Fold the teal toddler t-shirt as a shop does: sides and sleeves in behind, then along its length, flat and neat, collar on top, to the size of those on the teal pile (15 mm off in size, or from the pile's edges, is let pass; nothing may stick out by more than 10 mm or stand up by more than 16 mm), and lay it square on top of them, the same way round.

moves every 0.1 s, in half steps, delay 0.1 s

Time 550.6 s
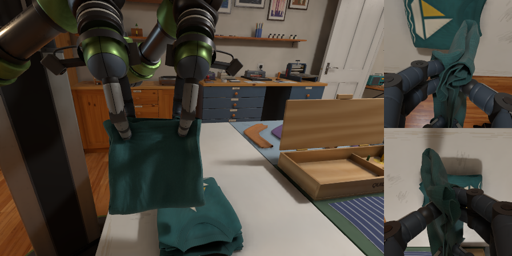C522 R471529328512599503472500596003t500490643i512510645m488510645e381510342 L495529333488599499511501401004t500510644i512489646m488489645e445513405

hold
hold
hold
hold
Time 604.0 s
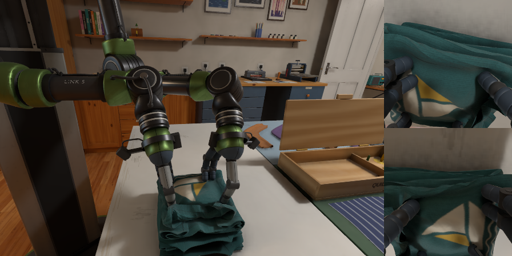C522 R487571341516599499475505597073t500457646i512546646m488548646e388508347 L515571345484598491528496404073t500544646i512452646m488457647e445514411

R499500490 L500500494m500496500
R500500492t500486499 L500500494
Rt500492499i500507500 Li500496500
Rt500505500i500496500m500496500 Li500498500
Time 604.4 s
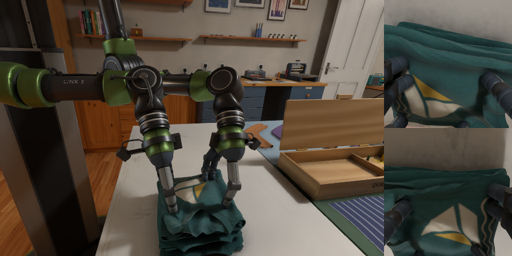C522 R488571339516599499475505597088t500448646i512553646m488553646e389508346 L515571343484598491528496404080t500548646i512448646m488453647e445513411

Rt500513499i500489500m500490500 Li500499500
Rt500517499i500485500m500486500 Li500501500
Ri500487500
R498500498500500500500t500508500i500489500m500491500 Li500502500
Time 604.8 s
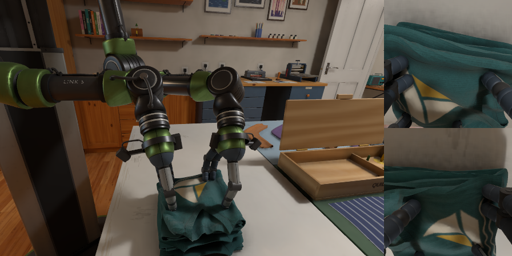C522 R488571339516599499475505597064t500462645i512544646m488543646e389508346 L515571343484598491528496404080t500548646i512448646m488453647e445513410

Rt500504500i500492500m500493500 Li500502500
R498500498i500494500 Li500503500
Ri500495500m500496500 Li500503501
Li500504501
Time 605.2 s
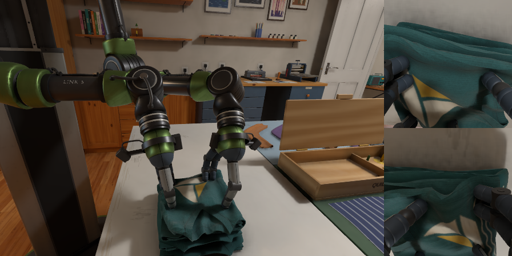C522 R488571339516599499475505597051t500468645i512536646m488536646e389508346 L515571343484598491528496404080t500548646i512449646m488453647e445513410

hold
Li500504500
Li500504500
Rt500500501 Li500504500
Ri500499500m500499500
hold
hold
Ri500498500
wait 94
Li500503501
hold
hold
hold
hold
Li500502500
hold
R498496500506500502500t500497500i500501500m500501500
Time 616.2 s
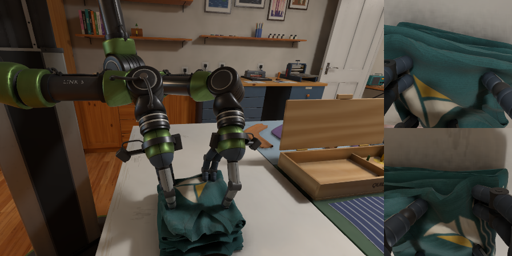C522 R488571339516599499475505597050t500468646i512535647m488536646e389508346 L515571343484598491528496404078t500548646i512453647m488453647e445513410

R498494498514500503500m500500501 Li500502499
R498490498524500505500t500487500i500509500m500509500
R498488498528500506500t500496500i500502500m500501500
R500486496526500506500t500490500i500508500m500507500
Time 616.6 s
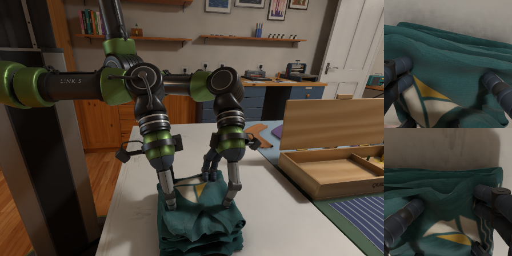C522 R487571339514599509475495597061t500461646i512539647m488539647e389507345 L515571343484598491528496404078t500548646i512453646m488453647e445513410

R500488494522500505500t500496500i500502500m500502500
R500492494518500503500i500502500
R500496492516500503500t500502500i500497500m500497500
R499496490512500503500t500503500m500498500
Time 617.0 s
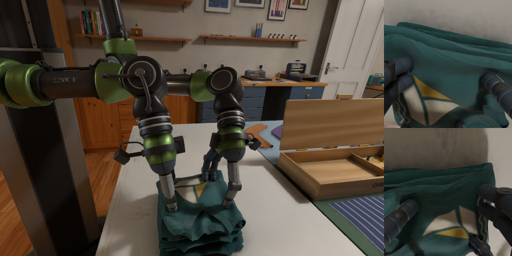C522 R488569338511597522476481595068t500457646i512542647m488542647e391507342 L515571343484598491528496404078t500548646i512453646m488453647e445513410

R499498490t500502500
R499498490504500502500i500499500 Li500501501
R500500492502500500500t500504499i500496499m500496499
R500500492t500502500i500497500m500498500
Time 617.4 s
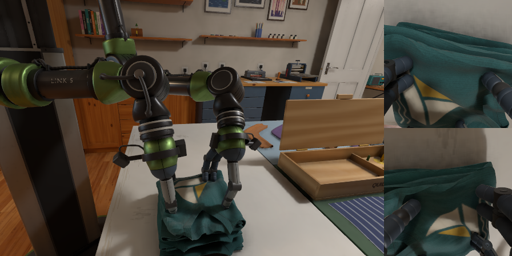C522 R488569337509596526476476594063t500460646i512539647m488540647e392506341 L515571343484598491528496404078t500548646i512453646m488453647e445513410

R500502494498500498500t500505500i500495500m500495500
R498502496490500497500t500504500i500496500m500495500 Li500501500
R498504498484500495500i500496500m500495500
R496506502476500493500t500503500m500498500
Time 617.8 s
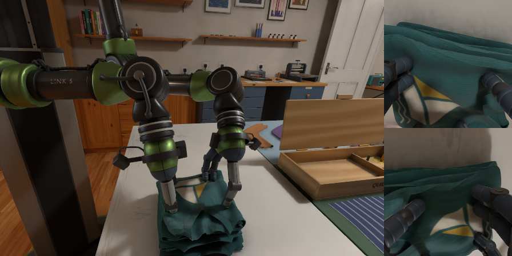C522 R488569336510597524476479595052t500466645i512534646m488535647e392506341 L515571343484598491528496404078t500548646i512453647m488453647e445513410

R496506504472500494500t500501500m500498500
R496506506470500494500t500503500i500498500m500497500
R496506504472500494500t500504499i500497499m500496499
R496506504478500493500i500497500
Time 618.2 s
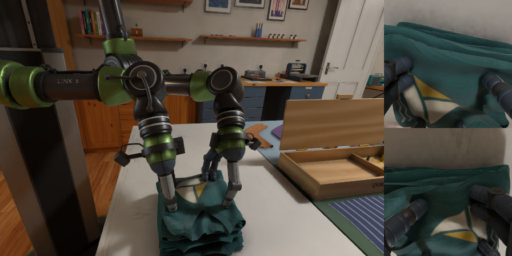C522 R488571336514599507475496597046t500469645i512532646m488532647e390507343 L515571343484598491528496404078t500548646i512453647m488453647e445513410

R496506502482500495500t500502500m500498500
hold
R498500500494500498500
hold
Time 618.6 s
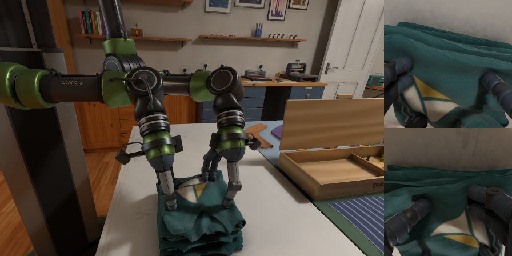C522 R488571336517599498475507597042t500471645i512530646m488530646e389507346 L515571343484598491528496404078t500548646i512453647m488453647e445513410

Li500500499
Li500500499
Li500501500
Rt500499500 Li500500501
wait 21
Li500500499
hold
hold
hold
hold
Li500501501
hold
hold
hold
hold
hold
hold
hold
hold
hold
Li500500501
hold
hold
hold
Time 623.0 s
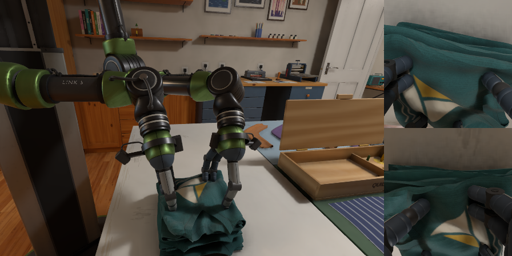C522 R488571336517599497475507597042t500471645i512530646m488530646e389507346 L515571343484598491528496404078t500548646i512452646m488453647e445513410

hold
Li500500499
hold
hold
hold
hold
hold
hold
hold
hold
Li500500501
hold
hold
hold
hold
hold
hold
hold
hold
hold
Li500500499
hold
hold
hold
hold
hold
Li500500501
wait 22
Li500501500
hold
hold
hold
hold
hold
R498502500496500498500
R498504500494500498500
R498504500490500499500
R496504500490500499500 Li500500499
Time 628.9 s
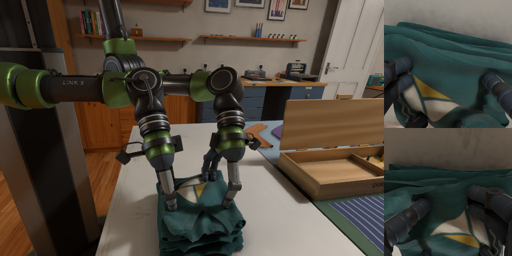C522 R488571336517598496475509597042t500471645i512530646m488530646e389507346 L515571343484598491528496404078t500548646i512453647m488453647e445513410

R496504502t500499500i500500501m500501500
R496504504t500496500i500502500m500503500
R494504504500502500500t500495500i500504500m500504500
R494504506t500495500m500505500 Li500500501
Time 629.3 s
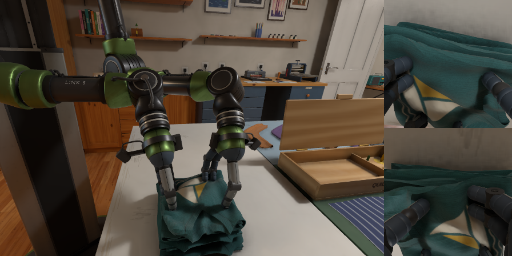C522 R488571337518598492475513596043t500470645i512530646m488530646e389507347 L515571343484598491528496404078t500548646i512453646m488453647e445513410

R494504506i500506501m500505500 Li500500501
R494504508500502500500t500497501i500508502m500505501
R495502510502502500500i500509502m500505501
R493502510i500511502m500506501
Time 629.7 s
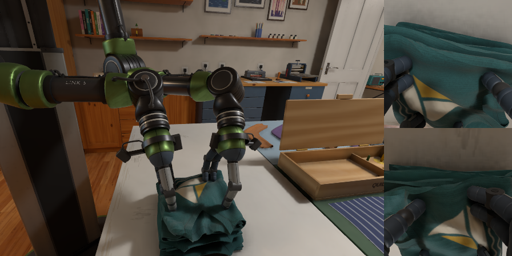C522 R488572337518598492476512596049t500465645i512529645m488533646e389507347 L515571343484598491528496404079t500548646i512452646m488453647e445513410

R493504510t500499500i500512502
R494504508t500498499i500513501m500505500
R495504510502502500500t500499500i500513501m500505500
Rt500499500i500513501
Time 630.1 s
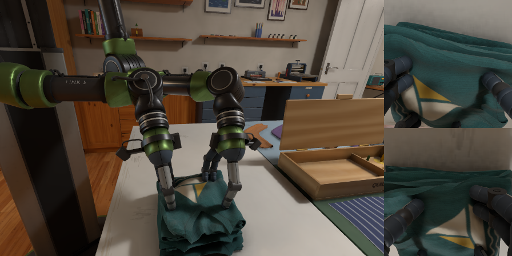C522 R487571339518598493477511597054t500463646i512533646m488536647e389508347 L515571343484598491528496404079t500548646i512452646m488453647e445513410

R494504508i500512501
hold
Rm500502500
Ri500509501
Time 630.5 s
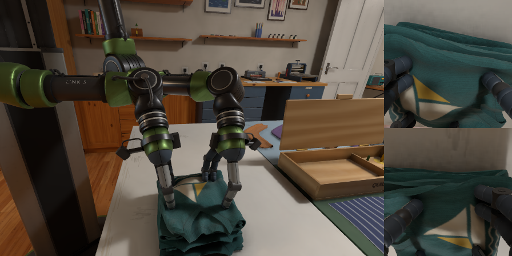C522 R487571340518598494478510597058t500463646i512537646m488538647e388508347 L515571343484598491528496404079t500548646i512452646m488453647e445513410

Rm500501500 Li500501501
Rt500499500i500510501m500502500
R496502504498500500500
R496502504496500500500t500498500i500510502m500503501
R496500506494498498500i500510501
Rt500498500i500511501m500503500 L498500500498498498500
R494502506494500498500 Li500501500
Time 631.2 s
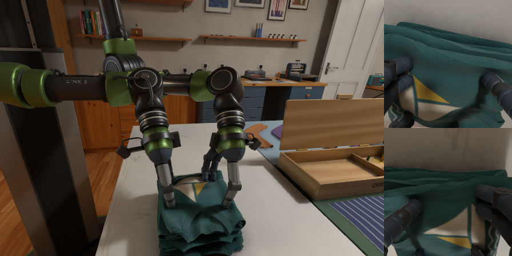C522 R487571340518598492477512597061t500461646i512539647m488539647e388508348 L515571343484598491528496404078t500548646i512452647m488453647e445513410

R494502506t500498500i500511500m500503500
R494502508494500498500m500503500
R496502506t500496500i500513500m500505500 Lt500502500i500498500m500498500
R496500502492498498500m500505500 L498500498500500500500i500498499
